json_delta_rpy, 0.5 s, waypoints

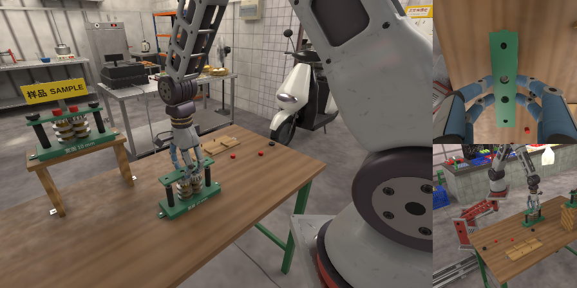R 622 -314 128, -2 0 -100, 67 -74 -1, 34, tips 19 -25 146, 18 25 145, -18 25 145, -18 -25 146. Base. Camera 501 223 516, 5 -87 -49, -100 -5 -2

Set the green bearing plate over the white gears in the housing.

{"arm": {"position": {"x": 0.1, "y": 0.7, "z": -14.0}, "rotation": {"roll": 0.0, "pitch": 0.0, "yaw": -0.5}, "grip": 0.15, "thumb": {"thumb_x": 0.0, "thumb_y": 20.0, "thumb_z": -7.0}, "index": {"index_x": 0.0, "index_y": -29.8, "index_z": -12.5}, "middle": {"middle_x": 0.0, "middle_y": -29.8, "middle_z": -12.6}, "ring": {"ring_x": 0.0, "ring_y": 30.2, "ring_z": -12.6}}, "base": {"forward": -0.2, "left": -0.2, "turn_left": 0.0}}
